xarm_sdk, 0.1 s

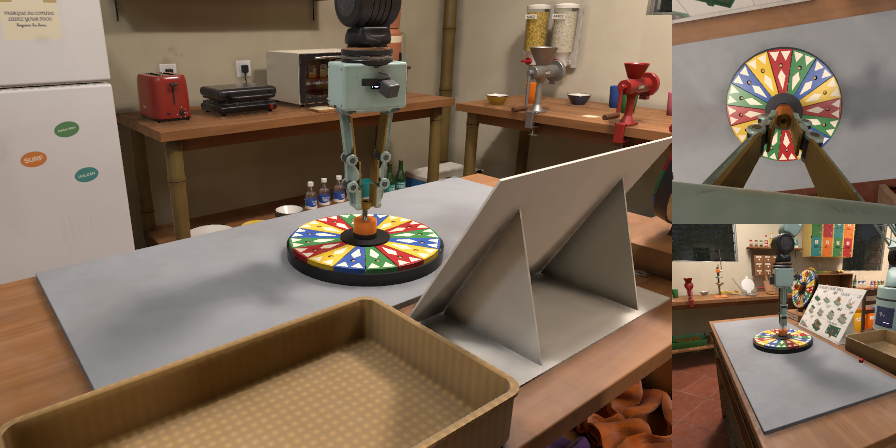R 781 -33 129, 0 0 -100, 27 96 0, 27. Base. Camera 6 592 431, 76 -55 -34, -59 -81 -1
arm.set_servo_cartesian([781.1, -33.5, 129.3, -179.9, 0.2, 164.2])
arm.set_gripper_position(129)
base.move(0.0, 0.0, 0.0)

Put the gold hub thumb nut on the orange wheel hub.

arm.set_servo_cartesian([781.1, -33.5, 126.8, -179.9, 0.2, 164.2])
arm.set_gripper_position(71)
base.move(-0.1, 0.0, 0.0)
